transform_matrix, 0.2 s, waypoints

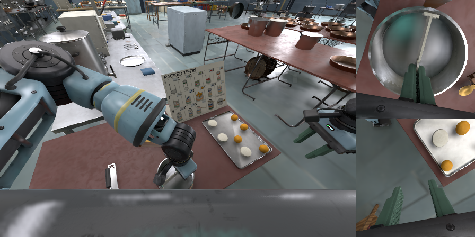R 310 -400 246, 0 0 -100, 100 4 0, 42. L 283 -3 121, 0 0 -100, 77 63 0, 2. Base. Head 0 49. Camera 131 0 587, 66 0 -75, 0 -100 0
right matrix: -0.044 0.999 0.003 0.310 0.999 0.044 0.000 -0.400 0.000 0.003 -1.000 0.246; gripper: 0.042
left matrix: -0.633 0.774 0.000 0.283 0.774 0.633 -0.002 -0.003 -0.001 -0.001 -1.000 0.121; gripper: 0.002
base: 0.000 0.000 0.000
head: 0.000 0.849

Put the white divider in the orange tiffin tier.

left matrix: -0.633 0.774 0.001 0.283 0.774 0.633 -0.003 -0.003 -0.003 -0.001 -1.000 0.106; gripper: 0.000
head: 0.000 0.848
